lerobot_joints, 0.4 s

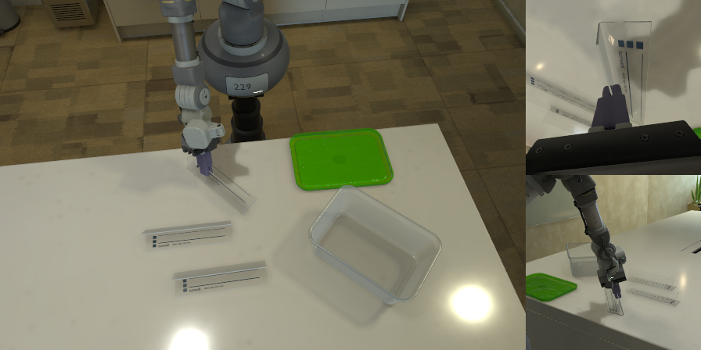R joints 35 40 16 117 9 1 -77, 522 -152 62, 41 2 -91, -63 73 -27, 1. Torso joints 313. Camera 1149 -66 993, -53 6 -84, 12 99 0
{"j1.pos": 34.9, "j2.pos": 40.3, "j3.pos": 16.5, "j4.pos": 117.3, "j5.pos": 9.1, "j6.pos": 1.4, "j7.pos": -76.6, "grip.pos": 1, "t1.pos": 313.5}

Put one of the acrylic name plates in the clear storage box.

{"j1.pos": 30.9, "j2.pos": 28.6, "j3.pos": 14.2, "j4.pos": 115.4, "j5.pos": 9.6, "j6.pos": 14.2, "j7.pos": -71.8, "grip.pos": 0, "t1.pos": 313.7}
